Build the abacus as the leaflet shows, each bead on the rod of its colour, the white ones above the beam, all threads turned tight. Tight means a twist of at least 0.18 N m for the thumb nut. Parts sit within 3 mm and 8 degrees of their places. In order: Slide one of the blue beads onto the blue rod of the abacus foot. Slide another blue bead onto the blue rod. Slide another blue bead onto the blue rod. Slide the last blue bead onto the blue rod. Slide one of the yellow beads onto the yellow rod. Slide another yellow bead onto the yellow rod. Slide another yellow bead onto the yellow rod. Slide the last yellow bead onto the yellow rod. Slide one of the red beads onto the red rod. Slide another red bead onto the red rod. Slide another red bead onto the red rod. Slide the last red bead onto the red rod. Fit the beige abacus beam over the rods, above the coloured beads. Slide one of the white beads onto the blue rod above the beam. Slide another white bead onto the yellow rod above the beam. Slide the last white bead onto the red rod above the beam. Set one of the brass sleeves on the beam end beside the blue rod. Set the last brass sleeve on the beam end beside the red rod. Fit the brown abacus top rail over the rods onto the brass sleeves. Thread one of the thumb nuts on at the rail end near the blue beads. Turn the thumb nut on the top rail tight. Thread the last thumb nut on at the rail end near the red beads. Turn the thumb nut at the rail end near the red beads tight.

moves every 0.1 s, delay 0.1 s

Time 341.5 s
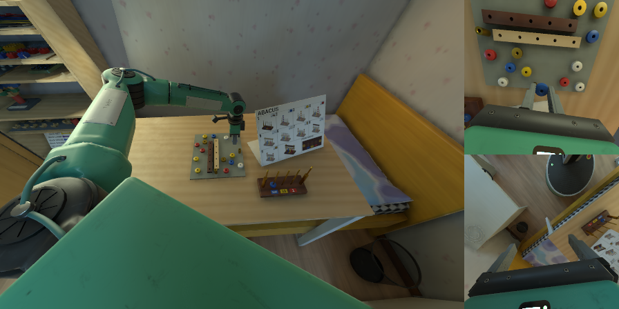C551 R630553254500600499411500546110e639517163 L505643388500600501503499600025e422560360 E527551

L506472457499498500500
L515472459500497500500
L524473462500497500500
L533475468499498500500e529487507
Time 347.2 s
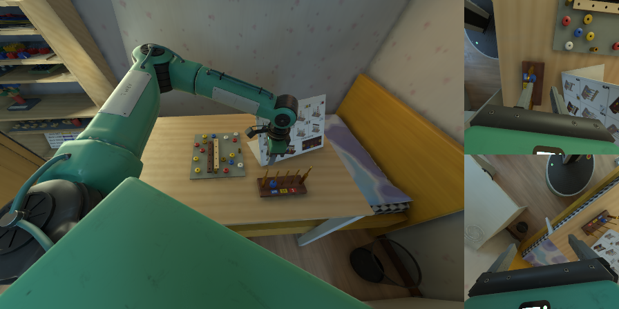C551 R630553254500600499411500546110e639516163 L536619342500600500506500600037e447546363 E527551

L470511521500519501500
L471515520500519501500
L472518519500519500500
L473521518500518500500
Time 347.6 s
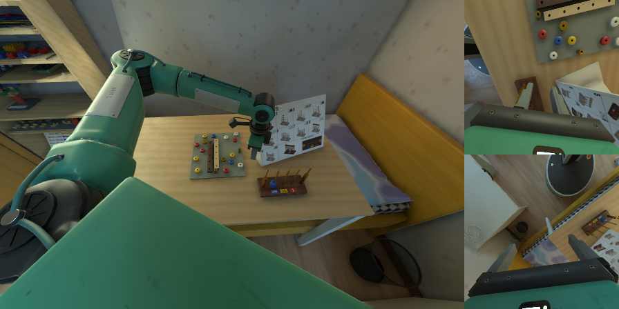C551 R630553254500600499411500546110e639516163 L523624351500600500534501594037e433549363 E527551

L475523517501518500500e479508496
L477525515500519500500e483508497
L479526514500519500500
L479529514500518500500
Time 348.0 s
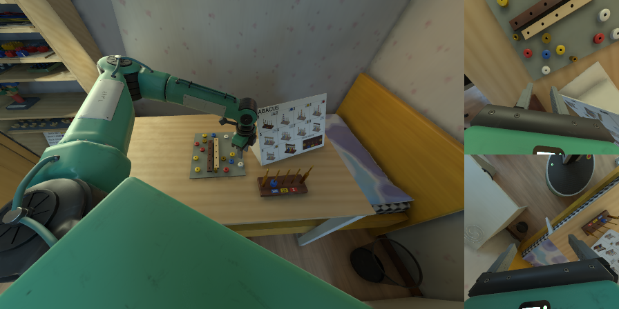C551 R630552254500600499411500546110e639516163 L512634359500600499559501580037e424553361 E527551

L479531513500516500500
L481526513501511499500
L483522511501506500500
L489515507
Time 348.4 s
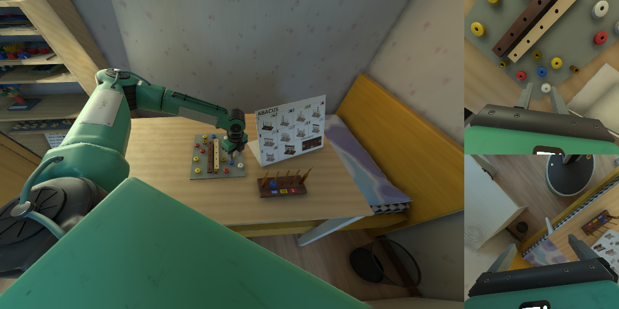C551 R630553254500600499411500546110e639517163 L504648365500600500576500565037e417560359 E527551

L493509504
hold
hold
hold
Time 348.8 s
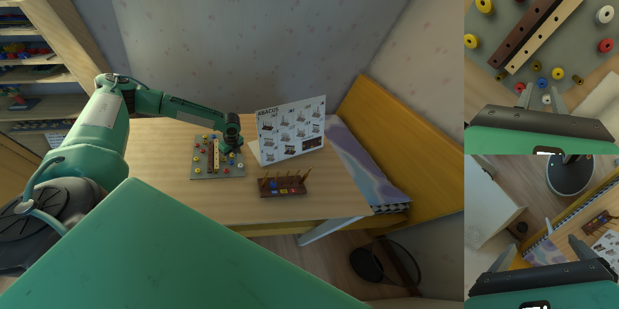C551 R630553254500600499411500546110e639517163 L501653368499600500578500563037e416562359 E527551

hold
hold
hold
L500499499
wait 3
L499505500
L500511500
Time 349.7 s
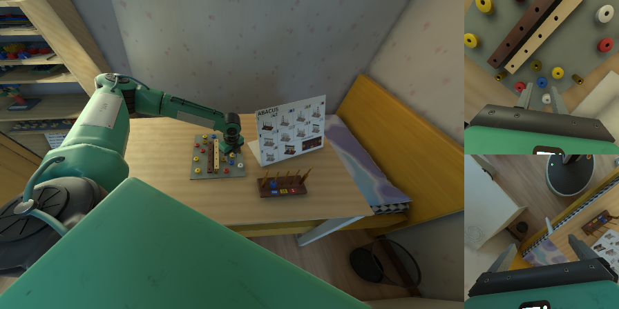C551 R630553254500600499411500546110e639517163 L501653368499600500577500563037e416562359 E527551

L500515500e506504502
L499516500
L500513499
L500508499
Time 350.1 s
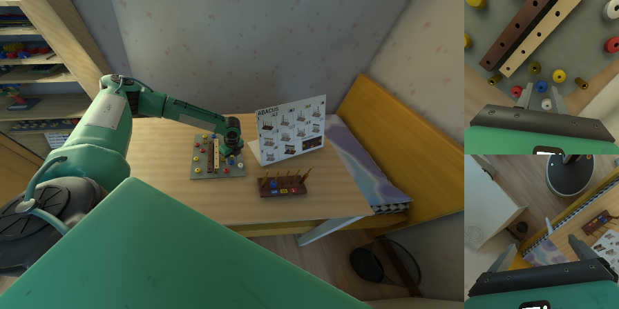C551 R630553254500600499411500546110e639516163 L501659368499600500577500563037e418564359 E527551

L499504499
L499502499
hold
hold
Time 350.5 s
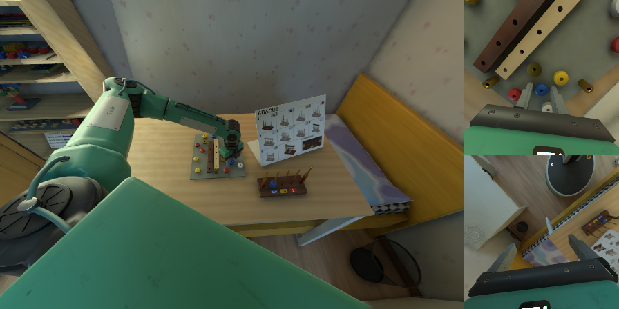C551 R630553254500600499411500546110e639516163 L501662368499600500577500563037e419565359 E527551

L499499500500500499463
hold
hold
hold
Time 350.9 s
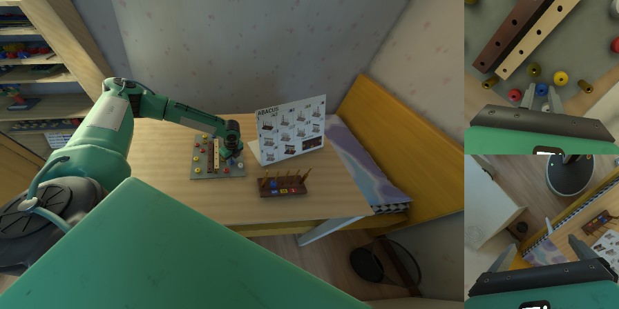C551 R630553254500600499411500546110e639516163 L501662368500600500577500563027e418566359 E527551

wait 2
L499492499
L500482499
L502469498500499500500
L504459495500497500500
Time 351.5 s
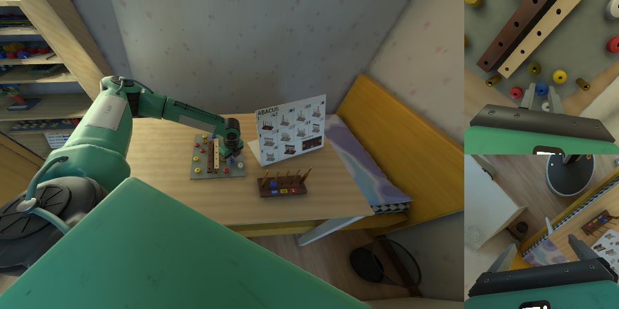C551 R630553254500600499411500546110e639516163 L501658368500600500577500563027e417564359 E527551

L510458492500491500500e504481502
L515463488499486501500e509484504
L519468486500484501500e516486505
L521472484500482500500
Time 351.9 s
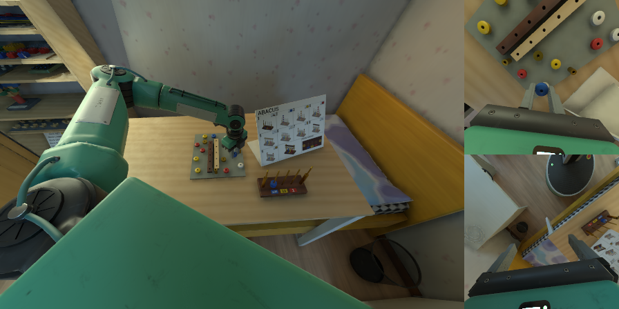C551 R630553254500600499411500546110e639516163 L506641365500600500569500572027e418557360 E527551

L523474482500482500500
L524476481500483500500
L525477481500483499500
L526479480500482499500e526489504
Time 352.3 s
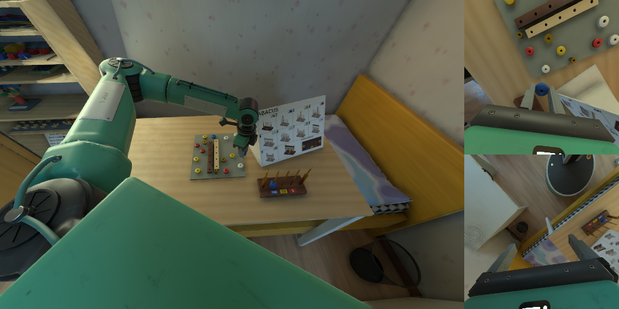C551 R630554254500600499411500546110e639517163 L516630357499600500547500588027e426553362 E527551

L527482478500482500500
L528484478500482500500
L529487478500483500500
L529490478500483500500
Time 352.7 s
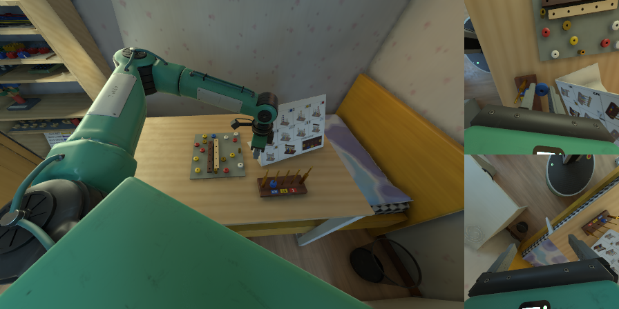C551 R630553254500600499411500546110e639516163 L528621348500600500522500598027e438548363 E527551

L530493477500483499500e535495500
L529497477500485499500e534496499
L524503480500490499500e531501498
L519508484500495500500
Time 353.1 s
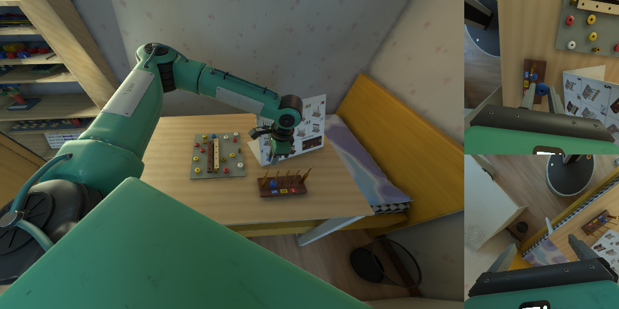C551 R630553254500600499411500546110e639516163 L541619338500600500497500600027e454546363 E527551

L511508490500498500500
L505506495
L501503498
L499501499
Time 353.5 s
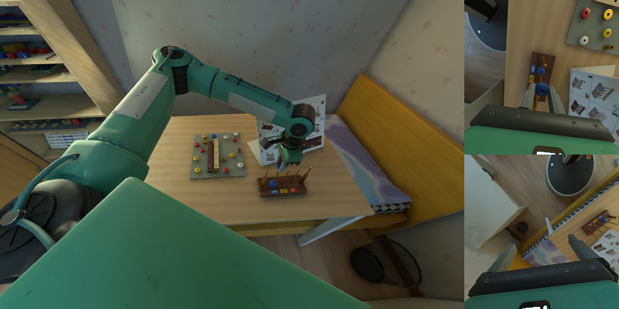C551 R630553254500600499411500546110e638516163 L547622333499600500492500600027e462547362 E527551

hold
hold
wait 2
L498499500
hold
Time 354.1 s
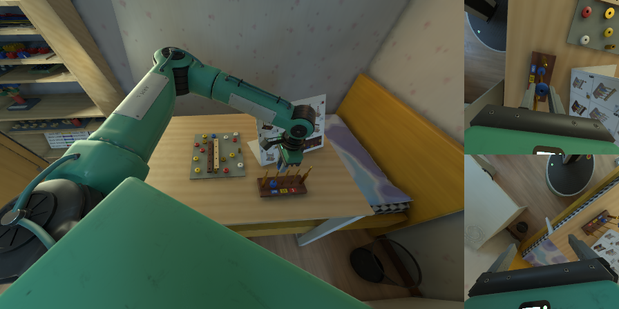C551 R630553254500600499411500546110e639516163 L547622333500600500492500600027e462548362 E527551

L498499500
hold
hold
L499504499
L499509499
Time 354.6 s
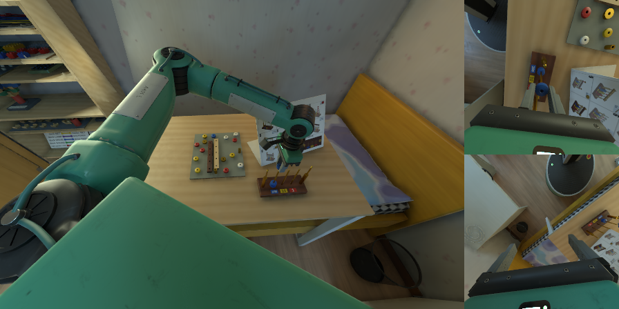C551 R630553254500600499411500546110e639516163 L547622333500600500492500600027e462548362 E527551

L499511499
L499510500
L499508500
L499507499
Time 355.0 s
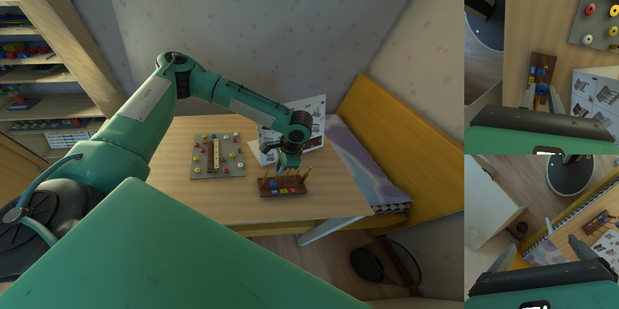C551 R630553254500600499411500546110e639516163 L547627333500600500492500600027e462550362 E527551

L498511499
L498518500
L499524500
L499527499e505513499
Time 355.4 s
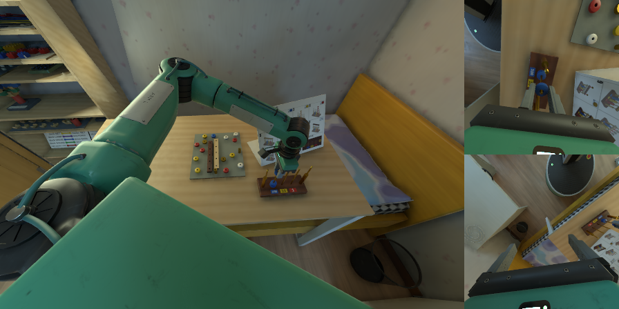C551 R630553254500600499411500546110e639516163 L547634333499600500492500600027e463554363 E527551

L498528499
L499526499
L499520499
L499512500
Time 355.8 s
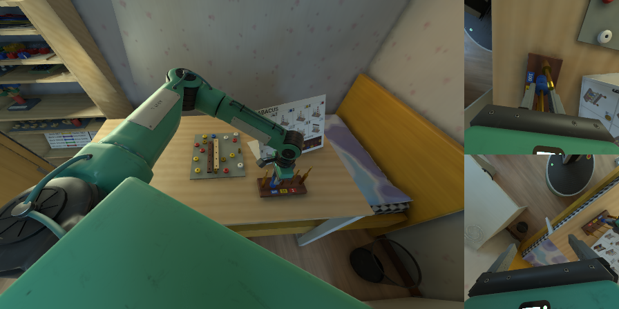C551 R630553254500600499411500546110e639516163 L547646333499600500492500600027e465561362 E527551

L499505500
hold
hold
L498499499500500500510
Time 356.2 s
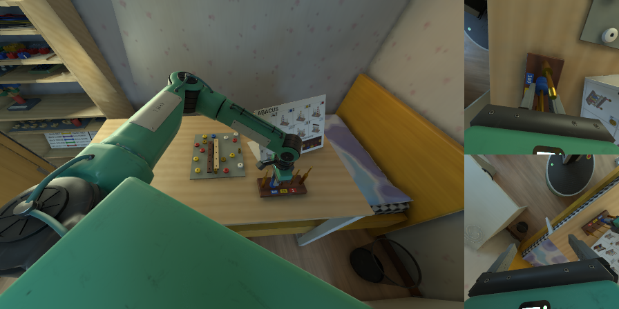C551 R630553254500600499411500546110e639516163 L547649333500600500492500600027e465563362 E527551

hold
hold
L499499500
L499498500
L499490500
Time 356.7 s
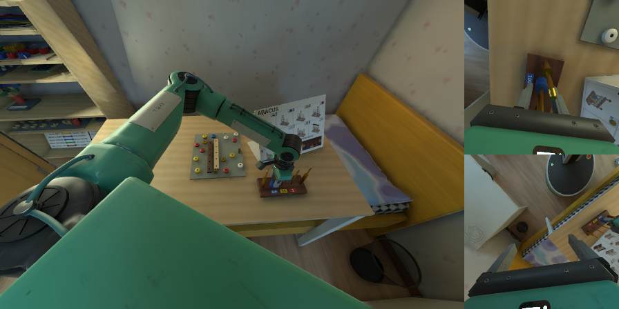C551 R630553254500600499411500546110e639516163 L547649333499600500492500600037e465563362 E527551

L499480500
L499465500e497479502
L498453500e495472501
L496446502e490472501
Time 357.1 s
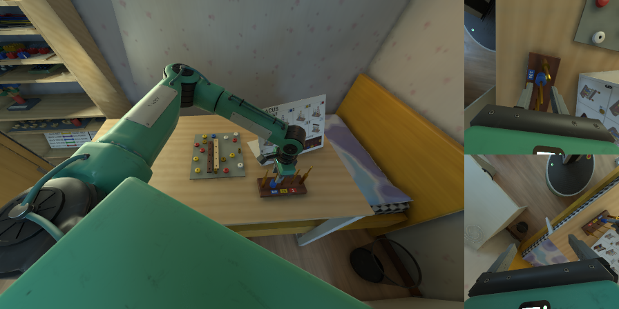C551 R630553254500600499411500546110e639516163 L547637333500600500492500600037e464558362 E527551

L491449508500499500500e486472500
L480467521500496500500
L469485534500491500500
L464499537500486500500
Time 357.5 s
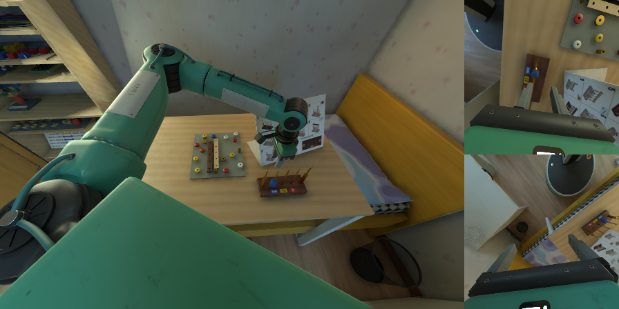C551 R630553254500600499411500546110e638516164 L541619340500600500488500599037e456546363 E527551

L466504536500483500500
L468507534500482500500e467502498
L468508534500481500500
L468509534500481500500
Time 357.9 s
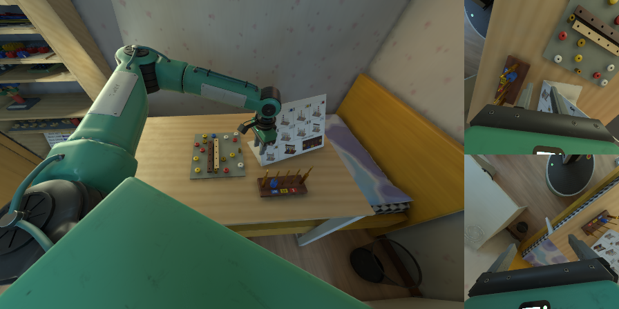C551 R630552254500600499411500546110e639516163 L527621356500600500463500593037e439546363 E527551

L468511534500481500500
L468513533500481500500
L469513533501481500500e477505495
L469513533501482500500e480503495
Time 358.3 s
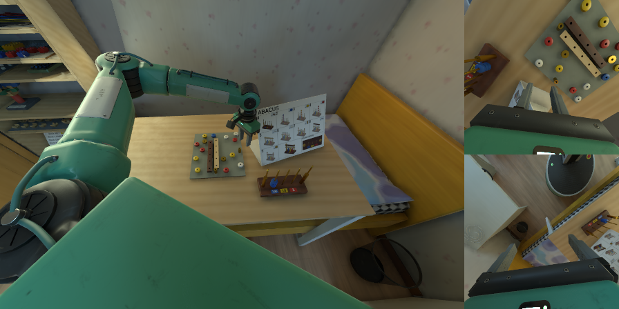C551 R630552254500600499411500546110e639516163 L514626371500600499437501578037e426550361 E527551

L470513533500482500500
L469515533500481500500
L469516533501481501500
L469515533501481501500
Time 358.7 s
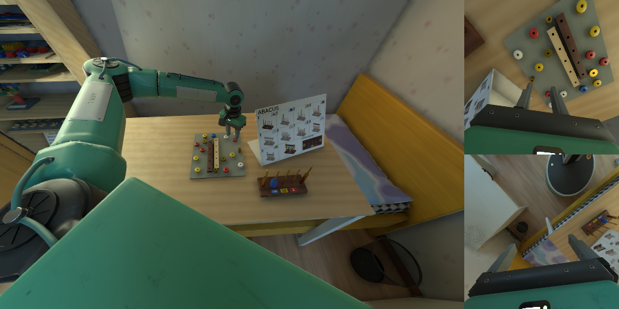C551 R630552254500600499411500546110e639516163 L501633386500600499418500557037e417552359 E527551

L470515532500481500500e491506497
L470515532500481500500e493504498
L470516532501482500500
L471519531501484500500
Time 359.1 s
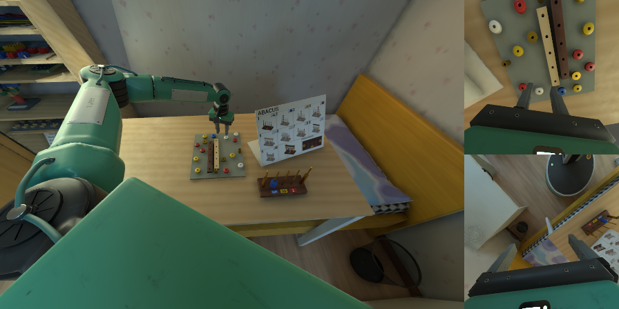C551 R630553254500600499411500546110e639516163 L488641401500600499405500531037e412556357 E527551

L472520530501486500500
L476519525501491500500
L482517519
L489513512500499500500
